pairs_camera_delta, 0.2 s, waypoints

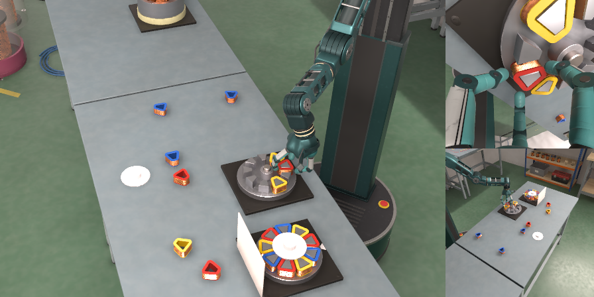R 212 48 1830, -21 55 81, -74 -63 24, 54, tips 0 -28 153, 43 25 153, -25 14 152. Base. Camera 1296, 0 -75 -66

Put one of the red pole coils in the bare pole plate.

position x=-2 y=-12 z=-10 rotation rx=+0.0 ry=-0.2 rz=-0.2 grip=-1 index index_x=-1 index_y=+0 index_z=+0 middle middle_x=+0 middle_y=+0 middle_z=+0 | base forward=+0 left=+0 turn_left=+0.0
